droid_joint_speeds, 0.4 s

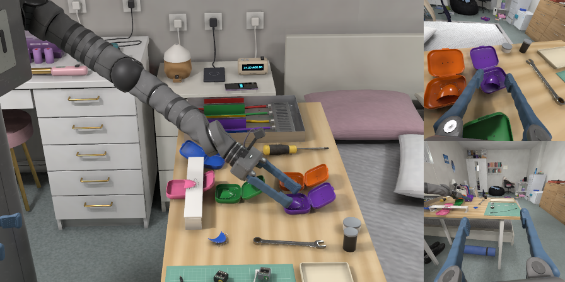R joints -31 25 34 120 120 -49 116, 439 -402 947, 90 42 -7, 43 -89 17, 124. L joints 60 6 -64 30 13 -26 -116, 883 141 815, 87 -4 -48, -5 -100 0, 53. Camera 1228 -1167 1695, -35 81 -47, 92 38 -3

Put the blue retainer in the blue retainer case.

[0.00, 0.00, 0.00, 0.00, 0.00, 0.00, 0.00, 0.00, -0.03, 0.06, 0.03, 0.21, 0.03, -0.16, 0.03, 0.53]
